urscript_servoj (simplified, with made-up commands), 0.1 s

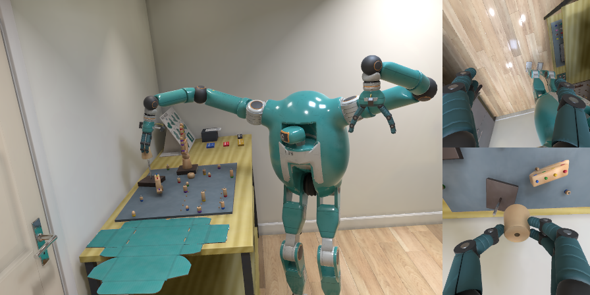R joints 72 114 -70 74 99 -81 -41, 336 -729 1070, 8 -24 -97, 93 37 -2, 37, tips 0 -28 145, 12 26 146, -12 27 147. L joints 95 92 -51 107 -65 112 -45, 368 348 1177, 0 0 -100, 0 -100 0, 126, tips 0 75 145, 12 -74 147, -12 -74 147. Torso joints 476. Base. Camera 1920 511 1560, -86 -44 -26, -43 90 -11
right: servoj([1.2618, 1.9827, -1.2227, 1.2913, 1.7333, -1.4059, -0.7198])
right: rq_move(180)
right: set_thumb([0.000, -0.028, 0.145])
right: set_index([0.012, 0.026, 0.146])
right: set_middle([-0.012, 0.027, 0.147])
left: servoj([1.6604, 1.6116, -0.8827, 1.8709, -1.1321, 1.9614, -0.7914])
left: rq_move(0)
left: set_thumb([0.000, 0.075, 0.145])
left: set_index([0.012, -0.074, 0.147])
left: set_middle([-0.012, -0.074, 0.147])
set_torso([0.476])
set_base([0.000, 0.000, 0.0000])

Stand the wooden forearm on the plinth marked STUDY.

right: servoj([1.2306, 2.0050, -1.2539, 1.1668, 1.7817, -1.3861, -0.8536])
right: rq_move(210)
right: set_thumb([0.000, -0.017, 0.142])
right: set_index([0.012, 0.019, 0.144])
right: set_middle([-0.012, 0.019, 0.145])
set_base([0.000, 0.000, 0.0002])
